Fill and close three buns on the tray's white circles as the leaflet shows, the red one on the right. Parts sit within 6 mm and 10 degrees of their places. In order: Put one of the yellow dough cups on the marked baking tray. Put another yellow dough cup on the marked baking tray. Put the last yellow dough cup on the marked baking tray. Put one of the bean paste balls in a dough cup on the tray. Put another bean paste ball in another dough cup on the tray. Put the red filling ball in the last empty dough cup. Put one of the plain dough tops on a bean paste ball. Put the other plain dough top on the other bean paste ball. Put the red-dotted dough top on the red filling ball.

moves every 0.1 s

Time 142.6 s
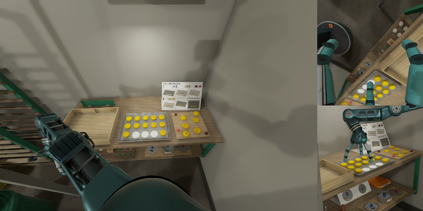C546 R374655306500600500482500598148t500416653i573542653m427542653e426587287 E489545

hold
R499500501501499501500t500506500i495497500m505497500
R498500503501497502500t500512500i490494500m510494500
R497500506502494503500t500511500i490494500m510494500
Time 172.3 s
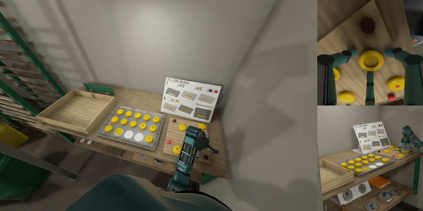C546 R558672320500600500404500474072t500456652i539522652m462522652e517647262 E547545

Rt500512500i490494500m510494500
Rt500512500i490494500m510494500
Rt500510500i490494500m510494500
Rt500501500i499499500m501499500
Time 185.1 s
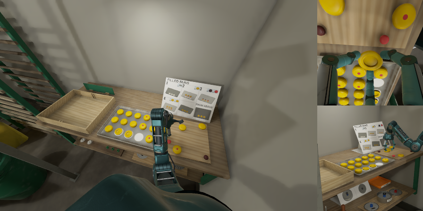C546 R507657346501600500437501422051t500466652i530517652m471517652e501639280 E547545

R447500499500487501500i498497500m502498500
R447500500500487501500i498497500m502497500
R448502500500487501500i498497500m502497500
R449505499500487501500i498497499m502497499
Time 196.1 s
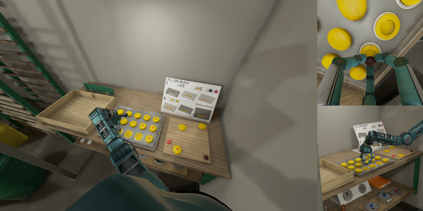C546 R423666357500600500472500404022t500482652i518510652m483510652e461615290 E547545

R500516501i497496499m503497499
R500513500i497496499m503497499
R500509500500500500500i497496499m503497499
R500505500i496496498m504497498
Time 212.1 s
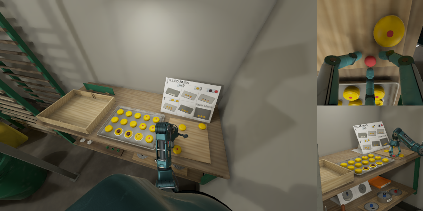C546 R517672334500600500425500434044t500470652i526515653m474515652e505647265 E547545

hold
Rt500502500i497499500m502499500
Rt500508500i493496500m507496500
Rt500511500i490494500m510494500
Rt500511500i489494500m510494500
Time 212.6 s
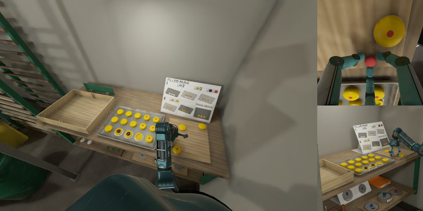C546 R517672334500600500425500434027t500478652i519511653m481511653e505647265 E547545

Rt500502500i496498499m503498499
Rt500503498i495497497m505497497
R500499500
R500493500t500506498i493496497m507496497
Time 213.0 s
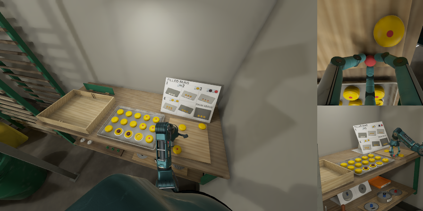C546 R517671334500600500425500434024t500480652i517510652m482510652e505647265 E547545

R500486500m506496498
R496478501500497500500
R489473502500494500500
R476475505499490500500
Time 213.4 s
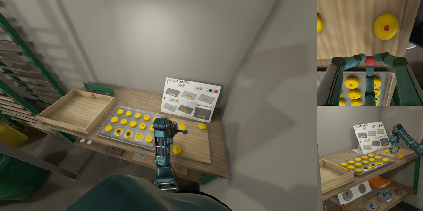C546 R513662335500600500429501429023t500481652i517510652m483510652e504645269 E547545

R464480508499488500500
R456487509500487500500
R453493509500487500500
R452498509500487501500
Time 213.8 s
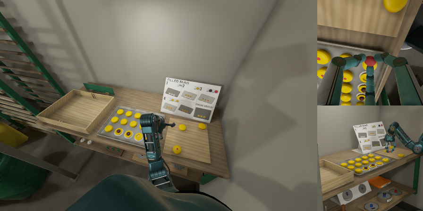C546 R494657339501600500445500417022t500481652i517510652m483510652e498642275 E547545

R453500510500487501500
R453503510500487501500
R454505510500488501500
R457509508500488500500
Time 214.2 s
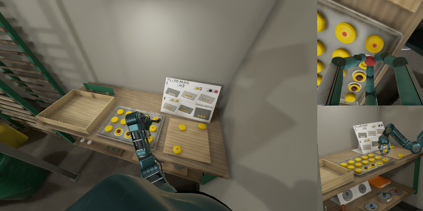C546 R476658343500600499459500409022t500481652i517510652m483510652e489639278 E547545

R462511507500489500500
R472512505501492501500
R482511504501494501500
R491507502
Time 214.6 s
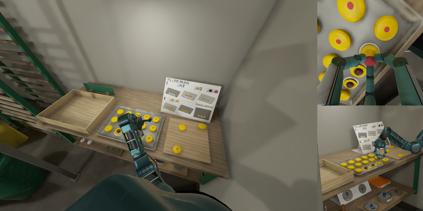C546 R463664346501600500472500404022t500481652i516510652m483510652e485638278 E547545

hold
hold
Ri495497498m505496498
hold
hold
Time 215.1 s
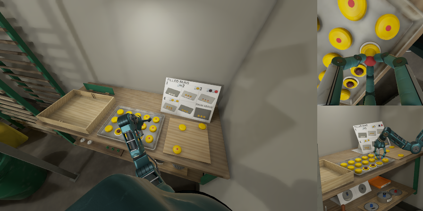C546 R463664346500600500472500404022t500481652i517510652m483510652e485638278 E547545

R500507500
R500514500
R500517500
R500515500
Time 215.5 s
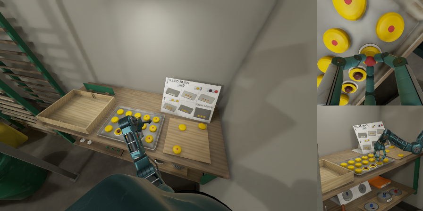C546 R463669346500600500472500404022t500481652i517510652m483510652e486639276 E547545

R500511499i495496498m505496497
R500507500i495496498m505496497
Ri495496498m504496498
R500501500i496496498m504496498
Ri496496498m504496498
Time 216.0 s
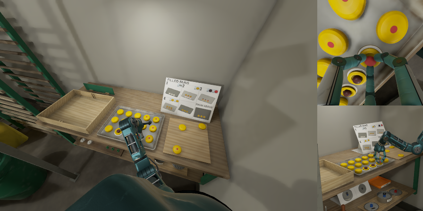C546 R463672346500600500472500404022t500481652i516510652m483510652e486640275 E547545

Ri496496498m504496498
Rt500504499i497497499m503497499
Rt500501500i499499500m501499500
Rt500499500i501500500m499500500
Rt500499500i501501500m499501500
Rt500498500i502501500m498501500
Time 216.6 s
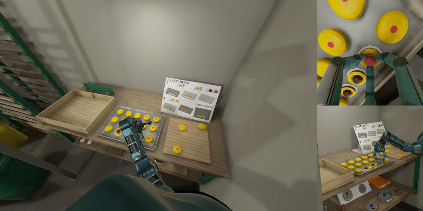C546 R463672346500600500472500404024t500479652i518510652m482510652e486640275 E547545

Rt500498500i502501500m498501500
Rt500494500i506503500m495503500
Rt500487500i512507500m488507500
Rt500479499i519511499m482511499
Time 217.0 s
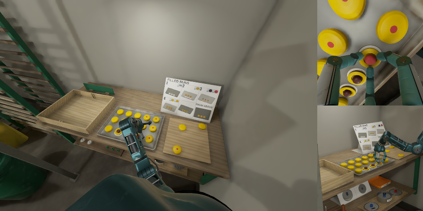C546 R463672346500600500472500404042t500470652i525514652m475514652e486640275 E547545

Rt500477499i523513499m477513499
R500500500t500488500i516509499m483510499
Rt500497500i505503500m495503500
Rt500502501i498499501m502499501
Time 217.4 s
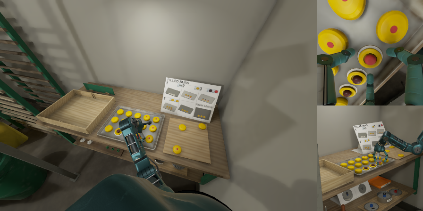C546 R463672346500600500472500404079t500454652i542524651m458524651e486640275 E547545

Ri496498501m504497501
hold
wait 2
R500499500
R500497500
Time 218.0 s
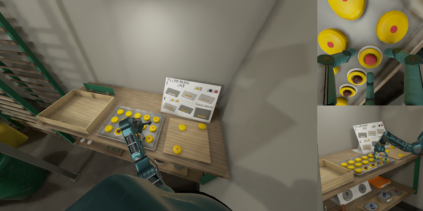C546 R463672346500600500472500404073t500455653i539522652m461522652e486640275 E547545

R500492500
R501486500
R506478501500503500500
R514473503500507500500
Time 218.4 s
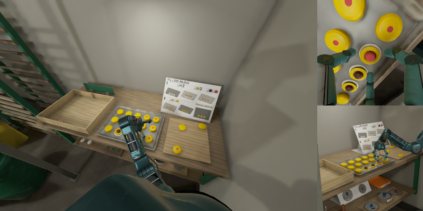C546 R464666346500600500471500404073t500455653i539522652m461522652e485638277 E547545

R528475506500510500500
R541481509500511500500
R549489511499512500500
R552494512499513500500
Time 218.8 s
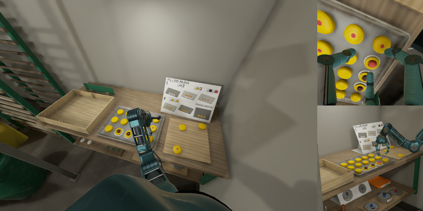C546 R480657349500600500455500410073t500455653i539522652m461522652e490637282 E547545

R552498511500513499500
R551500511500513499500
R551500511500513500500
R551499511500513500500
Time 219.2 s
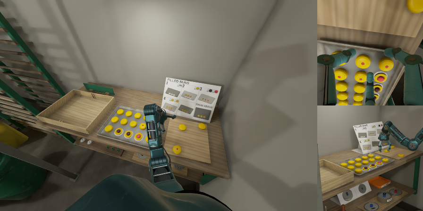C546 R499657353500600500440499420073t500455653i539522652m461522652e499636286 E547545

R551500511500513499500
R551501511500512499500
R551503511501512499500
R550504511501513499500
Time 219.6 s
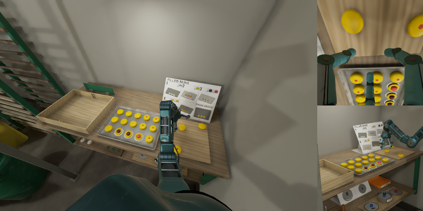C546 R525657359500600500425499434073t500455653i539522652m461522652e509633290 E547545

R546507510500512499500
R542510509500510500500
R532512507501508500500
R521511505501506499500
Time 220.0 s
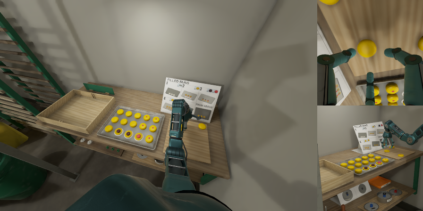C546 R543662362499600500415499447073t500455653i539522652m461522652e517629293 E547545

R509507502
R502502500
R500500499500501500500
hold
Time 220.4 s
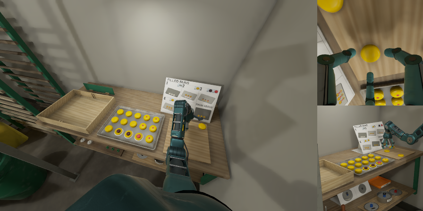C546 R545663363500600500414500450073t500455653i539522652m461522652e518629294 E547545

R500500500500500500500
R500501500
R499508500
R499516500
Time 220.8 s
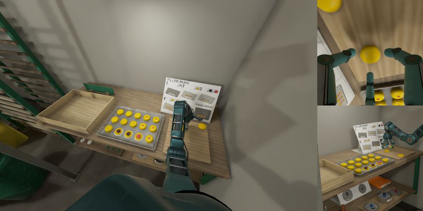C546 R545665363500600500414500450073t500455653i539522652m461522652e518629293 E547545

R500519500
R500517500
R500512500
R500507500
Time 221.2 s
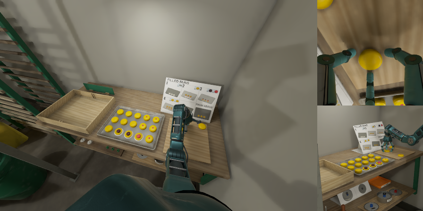C546 R545672363500600500414500450073t500455653i539522652m461522652e517631292 E547545

R500503500
hold
hold
Rt500506499i495497500m505497500
R500500500t500512500i490495500m509495500
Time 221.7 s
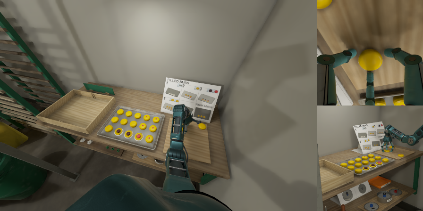C546 R545672363500600500414500450071t500457653i538522652m462522652e517631292 E547545

Rt500512500i490494500m510494500
Rt500512500i490494500m510494500
Rt500501500i499500500m506497500
Rt500503499i496498499m504498499
Ri495497498
Ri495497498
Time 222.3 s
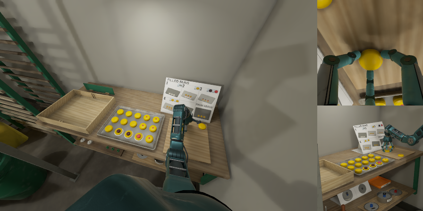C546 R545672363500600500414500450053t500467653i531518652m469518653e517631292 E547545

Ri496498499
Rt500503499
hold
R501499500
R501493500
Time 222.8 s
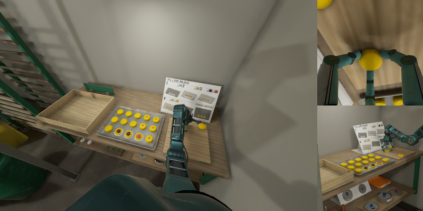C546 R545672363500600500414500450052t500467653i530518652m469518653e517631291 E547545

R499484500
R494475500500498500500
R486470499500495500500
R470474498500493500500
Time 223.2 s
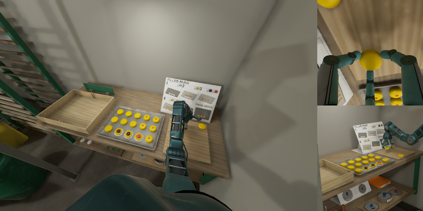C546 R542663363500600500415500447052t500467652i530517652m469518653e516630293 E547545

R456481497500491500500
R449489497499490500500
R446494497499491500500
R446498497500491500500
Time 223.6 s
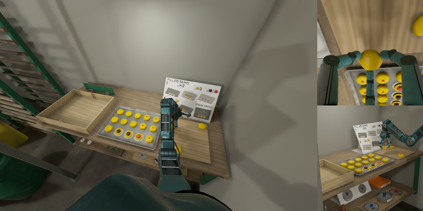C546 R525657362500600500423500437052t500467652i530517652m469518653e507631293 E547545

R447500497500491500500
R447501496499491501500
R446500497500491501500
R446500497500491501500
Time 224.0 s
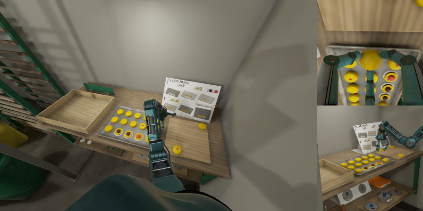C546 R498657361500600500433500426052t500467652i530517652m469518653e496632291 E547545

R447500497500491500500
R447500496500490500500
R446499496500490501500
R446499497500491501500
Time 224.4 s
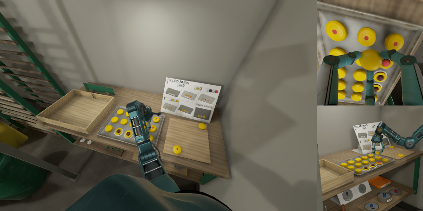C546 R474657359501600500445500417052t500467652i530517652m469518653e486630290 E547545

R446500497500491501500
R447500497500491500500
R447500497500491500500
R447502497500491501500
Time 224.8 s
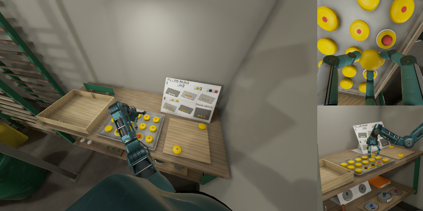C546 R451657358501600500457500410052t500467652i530517652m469518653e474624290 E547545

R447505496500491501500
R451508496500491501500
R457511497500492501500
R468512498501494501500
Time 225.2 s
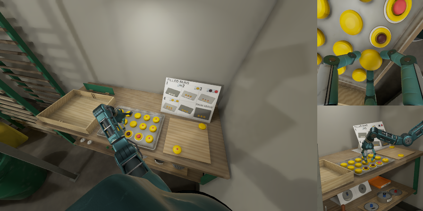C546 R431660357500600499467499405051t500467652i530517652m469518653e464617291 E547545

R478511499501496500500
R490507499
R497502500500499501500
hold
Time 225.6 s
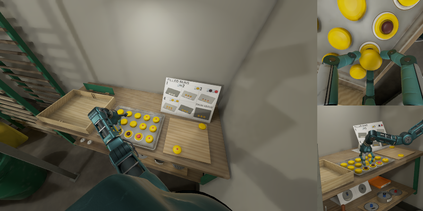C546 R423664357501600500472500404051t500467652i530517652m469518653e461615290 E547545

hold
hold
hold
R500507500
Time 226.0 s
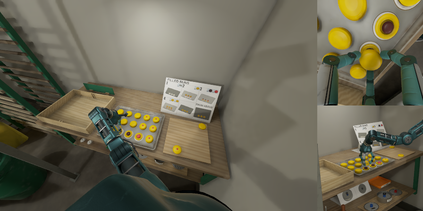C546 R423664357500600500473500404051t500467652i530517652m469518653e461615290 E547545

R500514501
R500516501
R500514500
R500511500
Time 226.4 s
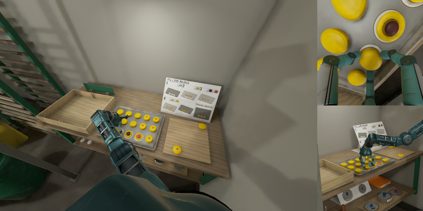C546 R423671357500600499473499404051t500467652i530517652m469518653e461615290 E547545

R500507500i497500499m504498498
Ri497500499
hold
hold
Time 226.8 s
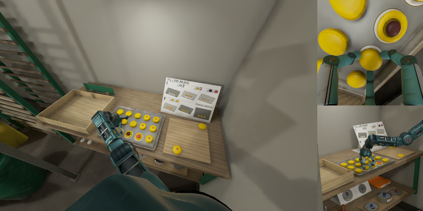C546 R423672357500600500473500404051t500467652i530517652m470517652e461616290 E547545

Rt500501500i498500500m502499500
Rt500501500i500500501m500500501
Rt500499500i501500500m499501500
Rt500498500i501501500m499501500
Rt500497500i502501500m498501500
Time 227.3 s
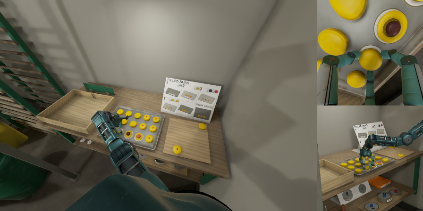C546 R423672357500600500473500404054t500466653i531518652m468518652e461616290 E547545

Rt500497500i503502500m498501500
Rt500491500i507504500m493504500
hold
Rt500494500m496502500
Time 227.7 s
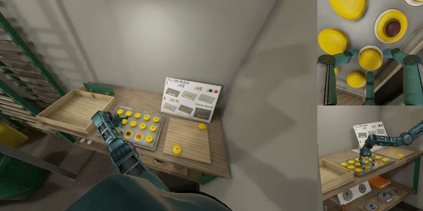C546 R423672357500600500473500404069t500457653i537521652m463522652e461616290 E547545

Rm498501500
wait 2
R500496500
R500488500
R504479500500501500500
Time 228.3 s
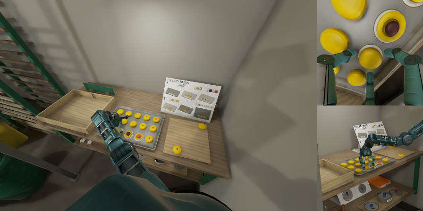C546 R423670357500600500473500404071t500456653i538522652m462522652e461615290 E547545

R511473500500504500500
R524474501500507500500
R539478502500508500500
R550486503500509499500
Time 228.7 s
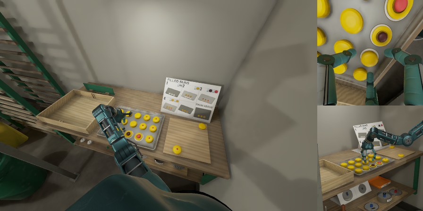C546 R433659358500600500464500407071t500456653i538522652m462522652e466619290 E547545

R554493504500510499500
R555498504499510500500
R555499503499509500500
R555500503499509499500
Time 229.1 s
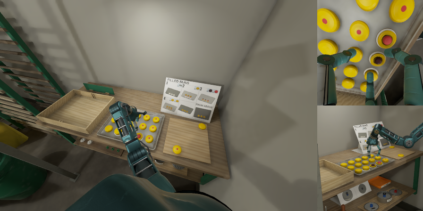C546 R457657359499600500451500413071t500456653i538522652m462522652e477626290 E547545

R555500503500510499500
R555500503500510500500
R555500503500510500500
R554500503500509499500
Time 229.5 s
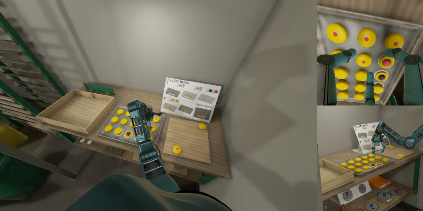C546 R481657360499600500439500421071t500456653i538522652m462522652e489630291 E547545

R555500504500509499500
R555500504500510499500
R555500503500510499500
R554500503500509500500
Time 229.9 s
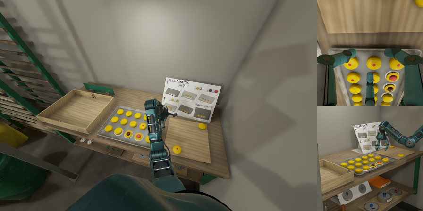C546 R505657361500600500428500431071t500456653i538522652m462522652e500631292 E547545

R555500503500509500500
R555500503500510499500
R554500503500510499500
R554500503500509500500
